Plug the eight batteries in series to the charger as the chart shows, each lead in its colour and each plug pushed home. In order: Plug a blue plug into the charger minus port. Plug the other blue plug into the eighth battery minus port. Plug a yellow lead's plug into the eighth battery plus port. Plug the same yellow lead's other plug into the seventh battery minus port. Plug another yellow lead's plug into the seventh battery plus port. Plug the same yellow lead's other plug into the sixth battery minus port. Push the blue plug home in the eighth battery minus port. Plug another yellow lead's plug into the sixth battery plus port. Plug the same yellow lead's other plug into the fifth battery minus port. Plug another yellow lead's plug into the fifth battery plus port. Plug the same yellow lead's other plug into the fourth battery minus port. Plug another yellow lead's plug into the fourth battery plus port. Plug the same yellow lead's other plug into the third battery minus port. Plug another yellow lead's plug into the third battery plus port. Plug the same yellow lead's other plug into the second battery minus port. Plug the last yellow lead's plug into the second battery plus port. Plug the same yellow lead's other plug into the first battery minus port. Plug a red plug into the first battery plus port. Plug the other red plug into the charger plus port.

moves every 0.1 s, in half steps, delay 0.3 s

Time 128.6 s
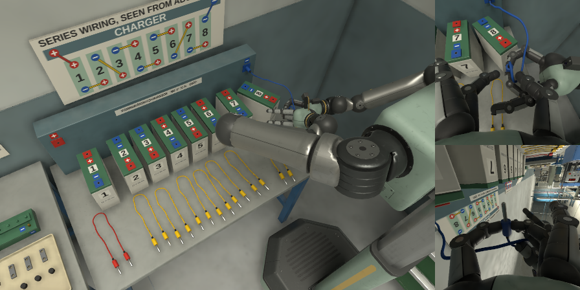C555 R573743462402500479521500402010t500483628i523578645m500511630r477578645e706695469 L577737455474561575596509526027t500523645i523399631m500479646r477399631e514675390

hold
L500504497500500503500
Lt500502500
L500504500500500500500
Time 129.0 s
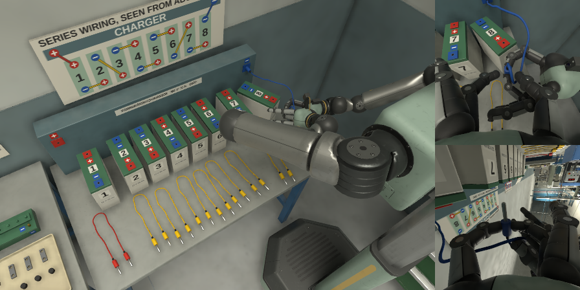C555 R574744462402499478522501402010t500483628i523578645m500511630r477578645e705695469 L577739457474561575596511525026t500522645i523399631m500479646r477399631e516676391

L497502500500498494500
L492504503t500503500
L490510510
L491514516
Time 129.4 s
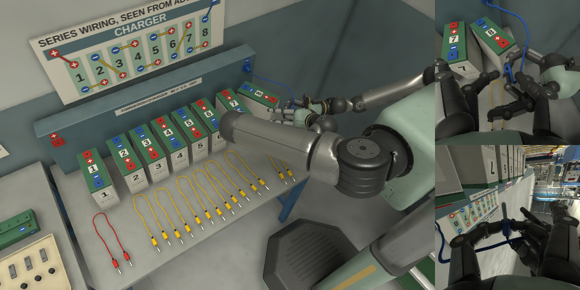C555 R574743462402499478522501402010t500483628i523578645m500511630r477578645e705695469 L578739457475561575596509525026t500522645i523399631m500479646r477399631e514680387

L494516516
L492514512i500498498m500501500
L493510505t500496500m500505500
L497508500500498503500
